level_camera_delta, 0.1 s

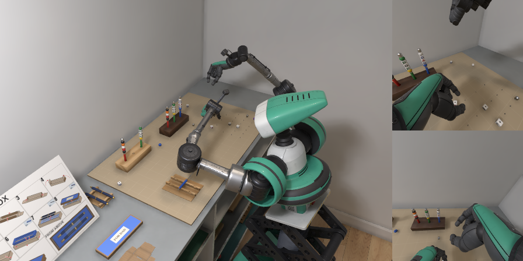R 84 820 1571, -38 88 -27, -58 0 81, 11, tips 15 29 124, 15 66 126, 6 43 74, -10 40 66, -21 39 60. L 114 994 1513, 44 82 37, 66 -2 -75, 11, tips 15 -29 125, 15 -65 125, 6 -43 74, -10 -40 66, -21 -39 59. Base. Camera 1092, 0 58 81, 100 -1 0

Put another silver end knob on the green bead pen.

R500500500t500500500i500500500m500500500r500500500l500499500 L544510527501511499500t500501500i500500500m500500500r500500499l500500500 B500500500
